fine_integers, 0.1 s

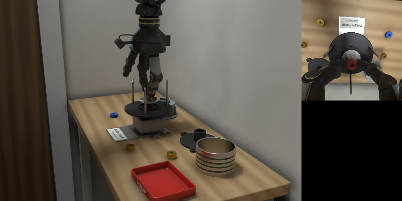R 626 -61 141, 1 4 -100, 26 97 4, 24, tips 0 -24 176, 30 125 157, 0 23 179, -30 124 157. Camera 51 -839 409, 57 76 -31, 80 -60 0
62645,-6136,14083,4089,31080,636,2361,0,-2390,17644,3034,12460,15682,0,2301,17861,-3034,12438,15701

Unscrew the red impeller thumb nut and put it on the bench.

62651,-6132,14071,3818,31119,636,632,0,-990,17044,3034,11761,16282,0,1,16960,-3034,11738,16301
